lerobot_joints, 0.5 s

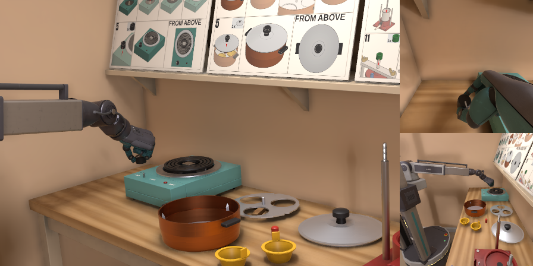R joints 55 80 224 -9 -33 54, 547 -695 81, 50 -6 -87, -8 -100 2, 7, tips 15 27 122, 16 67 123, 7 32 70, -8 28 64, -17 31 56. Torso joints 706. Base. Camera -1129 -259 520, 91 -34 -22, -36 -93 -8
{"j1.pos": 55.3, "j2.pos": 80.1, "j3.pos": 224.3, "j4.pos": -8.5, "j5.pos": -33.1, "j6.pos": 54.2, "grip.pos": 8, "thumb_x.pos": 15.3, "thumb_y.pos": 27.0, "thumb_z.pos": 121.9, "index_x.pos": 15.9, "index_y.pos": 67.0, "index_z.pos": 122.8, "middle_x.pos": 6.7, "middle_y.pos": 32.1, "middle_z.pos": 70.5, "ring_x.pos": -7.8, "ring_y.pos": 28.1, "ring_z.pos": 64.4, "little_x.pos": -16.9, "little_y.pos": 30.6, "little_z.pos": 56.0, "t1.pos": 705.9, "forward.pos": 0.0, "left.pos": 0.0, "turn_left.pos": 0.0}

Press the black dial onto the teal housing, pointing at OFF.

{"j1.pos": 52.9, "j2.pos": 81.0, "j3.pos": 198.2, "j4.pos": -30.6, "j5.pos": -41.4, "j6.pos": 90.3, "grip.pos": 0, "thumb_x.pos": 16.4, "thumb_y.pos": 44.8, "thumb_z.pos": 116.4, "index_x.pos": 17.2, "index_y.pos": 50.1, "index_z.pos": 119.0, "middle_x.pos": 6.6, "middle_y.pos": 32.0, "middle_z.pos": 70.2, "ring_x.pos": -7.9, "ring_y.pos": 28.1, "ring_z.pos": 63.2, "little_x.pos": -16.5, "little_y.pos": 30.6, "little_z.pos": 56.5, "t1.pos": 705.9, "forward.pos": 0.1, "left.pos": 0.0, "turn_left.pos": 0.0}
